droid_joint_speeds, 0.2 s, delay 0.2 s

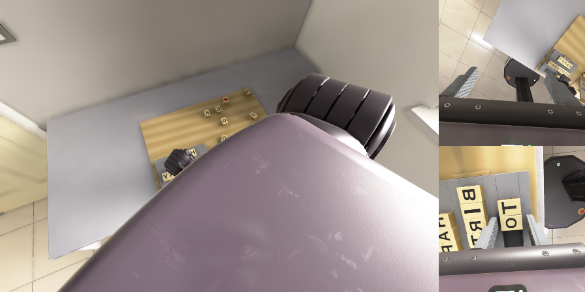R joints -12 21 -39 108 35 -98 125, 294 -163 42, -10 -18 -98, -88 48 0, 46. L joints 144 14 -140 74 -81 57 130, 545 192 542, 0 0 -100, 0 -100 0, 110. Torso joints 869. Base. Head -50 64. Camera 95 -48 759, 28 -34 -90, -77 -64 0

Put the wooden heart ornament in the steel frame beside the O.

[0.06, 0.19, 0.00, 0.28, 0.00, -0.25, 0.04, 0.58, 0.00, 0.00, 0.00, 0.00, 0.00, 0.00, 0.00, 0.00, 0.000, 0.000, 0.000, 0.00, 0.00, 0.00]
